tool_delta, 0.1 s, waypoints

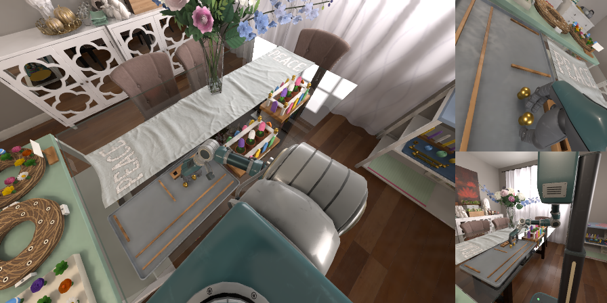R -170 721 265, 1 100 0, -96 1 -26, 33, tips 15 22 125, 24 71 126, 7 71 126, -10 41 66, -22 39 60. Base. Head -46 60. Camera 755, 0 87 49, 100 0 0

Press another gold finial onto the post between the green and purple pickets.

R500500500500500501485t500507500i499494500m500492500r500500500l501499499 B500500500 E502500
